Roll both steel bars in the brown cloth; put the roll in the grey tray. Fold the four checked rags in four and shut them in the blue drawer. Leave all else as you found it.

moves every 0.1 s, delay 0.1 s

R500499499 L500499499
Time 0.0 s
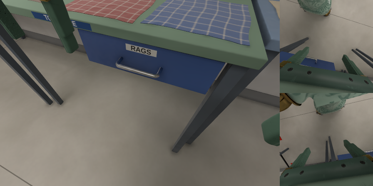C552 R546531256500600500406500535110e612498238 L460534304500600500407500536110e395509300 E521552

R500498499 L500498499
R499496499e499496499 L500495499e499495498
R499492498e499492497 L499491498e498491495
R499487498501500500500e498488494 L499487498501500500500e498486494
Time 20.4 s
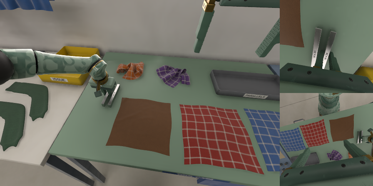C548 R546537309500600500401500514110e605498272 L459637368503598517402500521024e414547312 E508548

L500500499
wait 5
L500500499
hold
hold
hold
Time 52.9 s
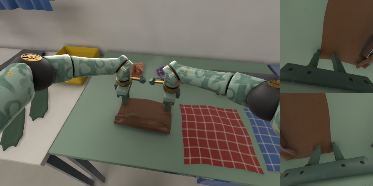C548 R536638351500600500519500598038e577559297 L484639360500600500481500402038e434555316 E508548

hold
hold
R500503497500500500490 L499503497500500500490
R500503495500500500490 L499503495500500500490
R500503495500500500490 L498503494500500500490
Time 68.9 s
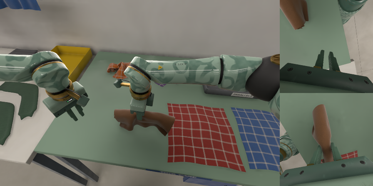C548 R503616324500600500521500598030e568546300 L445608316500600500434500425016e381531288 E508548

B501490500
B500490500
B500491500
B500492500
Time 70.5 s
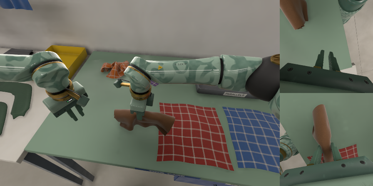C548 R503616324500600500521500598030e569545300 L445608316500600500434500425016e382531288 E508548

B500497500
B500496500
B500495500
B500494500
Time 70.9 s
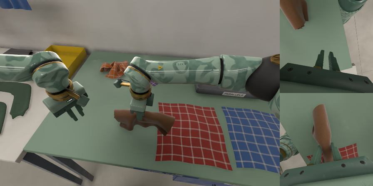C548 R503616324500600500521500598030e568545300 L445608316500600500434500425016e381531288 E508548

B500493500
B500493500
B500492500
B501491501
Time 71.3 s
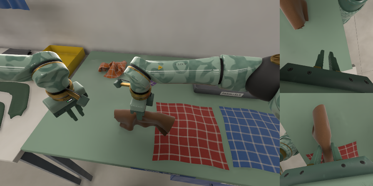C548 R503616324500600500521500598030e568546300 L445608316500600500434500425016e381531288 E508548

B501491501
B500490500
B500490500
B500489500
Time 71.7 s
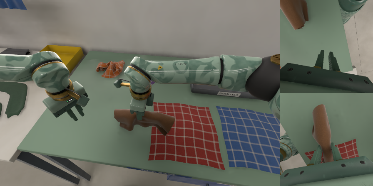C548 R503616324500600500521500598030e568545300 L445609316500600500434500425016e381531288 E508548

B500489500
B501489500
B501489500
B500489500
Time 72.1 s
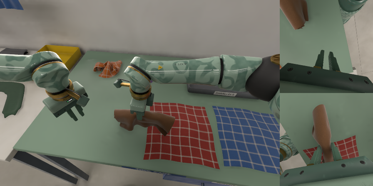C548 R503616324500600500521500598030e568546300 L445608316500600500434500425016e381531288 E508548

B500489500
B500490500
B500490500
B500490500
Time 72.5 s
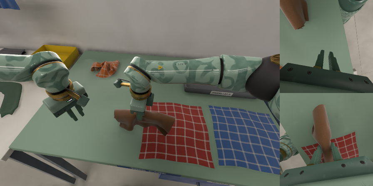C548 R503616324500600500521500598030e568546300 L445608316500600500434500425016e381531288 E508548

B501490500
B501491500
B500492500
B500493500
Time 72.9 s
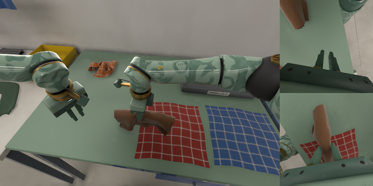C548 R503616324500600500521500598030e568545300 L445608316500600500434500425016e381531288 E508548

B500494500
B500494500
B500495500
B500496500
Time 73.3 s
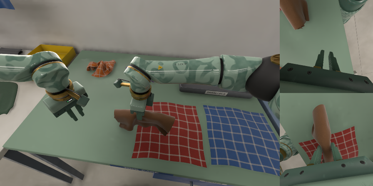C548 R503616324500600500521500598030e568545300 L445608316500600500434500425016e381531288 E508548

B500497500
B500498500
hold
B500499500
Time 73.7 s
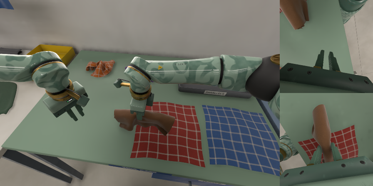C548 R503616324500600500521500598030e568546300 L445608316500600500434500425016e381531288 E508548

hold
B500498500
B500497500
B500496500
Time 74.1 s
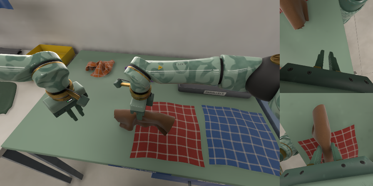C548 R503616324500600500521500598030e569545300 L445608316501600500434500425016e382531288 E508548

B501495500
B501494500
B500493500
B500492500
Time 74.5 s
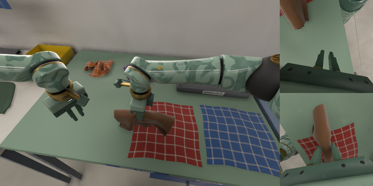C548 R503616324500600500521500598030e568545300 L445609316500600500434500425016e381531288 E508548

B500492500
B500491500
B500490500
B500490500
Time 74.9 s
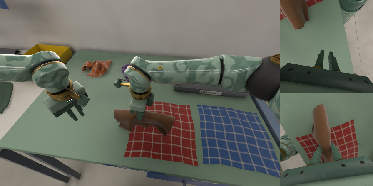C548 R503616324500600500521500598030e568545300 L445609316501600500434500425016e381531288 E508548

B501490500
B501490500
B500489500
B500489500
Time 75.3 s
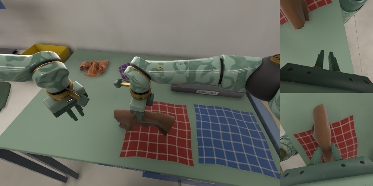C548 R503616324500600500521500598030e568545300 L445608316500600500434500425016e381531288 E508548

B500489500
B500489500
B501489500
B501490500
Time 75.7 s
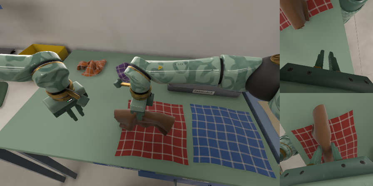C548 R503616324500600500521500598030e568546300 L445608316500600500434500425016e381531288 E508548

B500491500
B500491500
B500491500
B500492500
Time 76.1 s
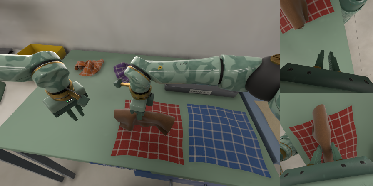C548 R503616324500600500521500598030e568546300 L445608316500600500434500425016e381531288 E508548

B500493500
B500493500
B500494500
B500496500
